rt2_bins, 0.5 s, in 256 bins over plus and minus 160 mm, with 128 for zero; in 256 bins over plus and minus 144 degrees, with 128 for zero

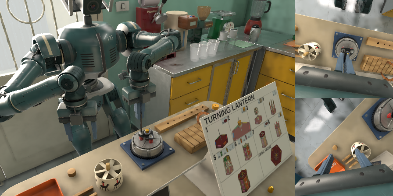R 471 -246 976, 0 1 -100, 50 86 1, 68. L 496 -34 986, 0 0 -100, 4 100 0, 5. Base. Camera 1050 -415 1456, -69 52 -51, 60 80 1

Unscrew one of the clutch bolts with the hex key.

0 128 128 128 128 128 128 98 131 123 128 128 128 181 255 128 128 128
